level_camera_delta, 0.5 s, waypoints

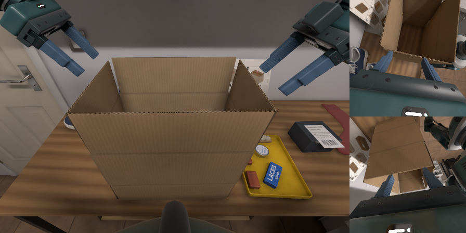R 199 149 284, -58 82 0, 0 0 -100, 77. L -201 146 350, 57 82 2, 0 2 -100, 77. Base. Head 0 42. Camera 546, 0 67 74, 100 0 0

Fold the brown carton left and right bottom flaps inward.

R511553537501501501512 L487553467499501499511 B500500500
